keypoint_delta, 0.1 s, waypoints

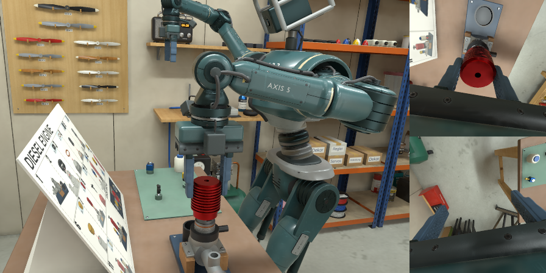R -134 35 1284, 0 100 0, 29 0 -96, 110. L 15 239 532, 1 100 0, 97 -1 25, 52. Base. Camera 403, 1 26 97, 100 -5 0

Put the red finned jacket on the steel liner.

L500506500491500498509500502 B500499500
